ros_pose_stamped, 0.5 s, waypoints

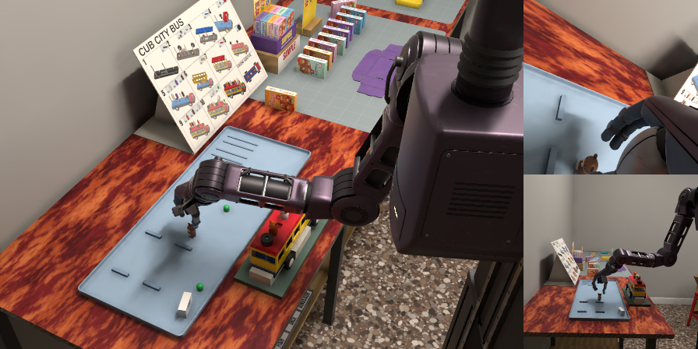R 487 -288 64, 0 -1 -100, 64 -77 0, 31, tips 12 17 105, 20 61 105, 6 61 105, -8 34 55, -18 33 50. Base. Camera 244 605 987, 7 -75 -66, -99 -10 0
pose: {position: {x: 0.4865, y: -0.2882, z: 0.0638}, orientation: {x: 0.941, y: 0.340, z: -0.001, w: 0.003}}
gripper: {position: 0.0312}
thumb: {thumb_x: 0.0124, thumb_y: 0.0173, thumb_z: 0.1045}
index: {index_x: 0.0196, index_y: 0.0614, index_z: 0.1052}
middle: {middle_x: 0.0056, middle_y: 0.0607, middle_z: 0.1050}
ring: {ring_x: -0.0079, ring_y: 0.0340, ring_z: 0.0552}
little: {little_x: -0.0183, little_y: 0.0329, little_z: 0.0498}
base: {forward: 0.0000, left: 0.0000, turn_left: 0.000}

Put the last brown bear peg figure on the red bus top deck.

pose: {position: {x: 0.4844, y: -0.2880, z: 0.0248}, orientation: {x: 0.942, y: 0.336, z: 0.000, w: -0.002}}
gripper: {position: 0.0311}
thumb: {thumb_x: 0.0128, thumb_y: 0.0174, thumb_z: 0.1040}
index: {index_x: 0.0195, index_y: 0.0614, index_z: 0.1052}
middle: {middle_x: 0.0057, middle_y: 0.0606, middle_z: 0.1050}
ring: {ring_x: -0.0079, ring_y: 0.0340, ring_z: 0.0553}
little: {little_x: -0.0182, little_y: 0.0329, little_z: 0.0492}
